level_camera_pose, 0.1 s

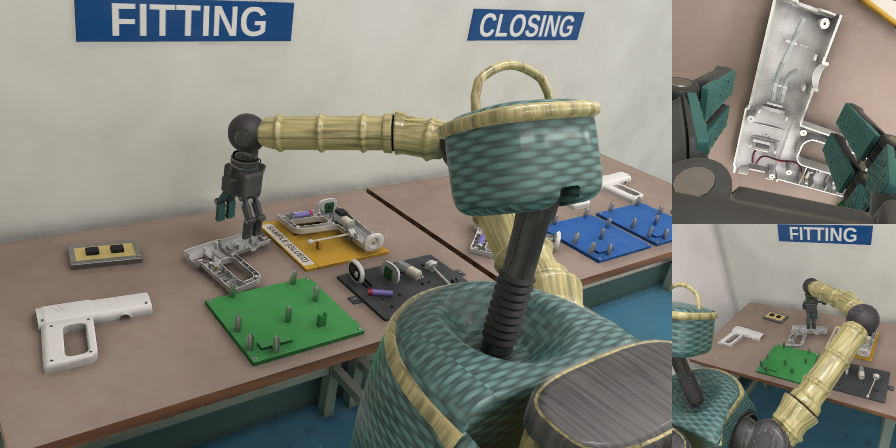R -145 722 1416, -3 100 3, 72 4 -69, 88. Camera 791, 5 44 90, 99 -12 0
R464680604497600503572504431088

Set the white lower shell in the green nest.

R463687604496600503572505431088
